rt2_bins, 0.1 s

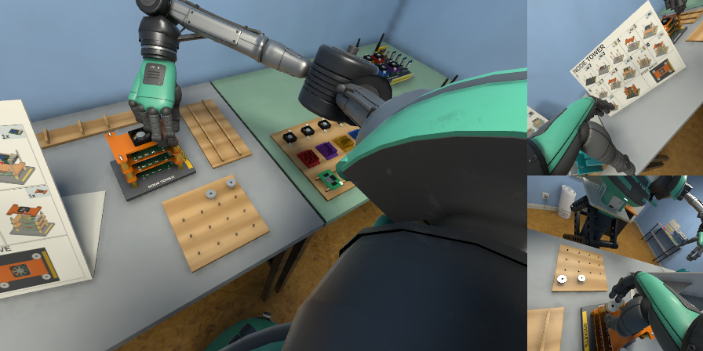R 492 -227 121, -1 2 -100, -67 74 2, 27, tips 15 26 124, 24 68 125, 6 68 125, -10 41 66, -21 39 59. L 383 371 213, 0 0 -100, -88 48 0, 96, tips 15 12 123, 21 -106 124, 4 -106 125, -13 -107 122, -28 -104 102. Base. Head -46 46. Camera 111 -58 484, 39 -50 -78, -71 -70 9

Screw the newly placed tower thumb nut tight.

0 128 128 128 128 128 128 199 128 130 128 128 126 128 128 126 128 128 128 128 128 128 128 128 128 128 128 128 128 0 128 128 128 128 128 128 128 128 128 128 128 128 128 128 128 128 128 128 128 128
